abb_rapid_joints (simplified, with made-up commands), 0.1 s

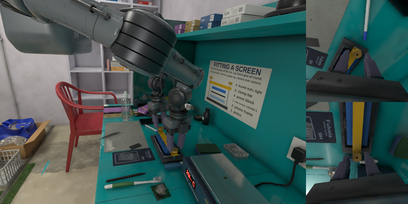R joints 68 31 -94 89 -74 -18 -148, 460 -158 822, 0 0 -100, 92 40 0, 40. L joints 68 16 -99 93 -72 -29 106, 421 29 826, 14 -3 -99, 85 52 10, 40. Torso joints 465. Base. Camera 319 -706 1185, 8 95 -31, 100 -7 4
T_ROB_R: MoveAbsJ [67.9,30.9,-94.0,88.5,-73.9,-18.4,-147.9], v10, fine, tool0;
T_ROB_R: g_MoveTo 39.7;
T_ROB_L: MoveAbsJ [68.4,16.4,-98.9,93.5,-72.2,-28.8,105.7], v10, fine, tool0;
T_ROB_L: g_MoveTo 40.3;
Set_torso [464.9];
Set_base [0.0,0.0,0.0];

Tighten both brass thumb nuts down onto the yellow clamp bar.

T_ROB_R: MoveAbsJ [67.8,30.9,-94.0,88.4,-73.8,-18.4,-148.0], v10, fine, tool0;
T_ROB_L: MoveAbsJ [70.0,14.5,-100.3,89.5,-72.6,-22.5,129.3], v200, fine, tool0;
Set_torso [465.8];
Set_base [-0.2,0.0,0.0];
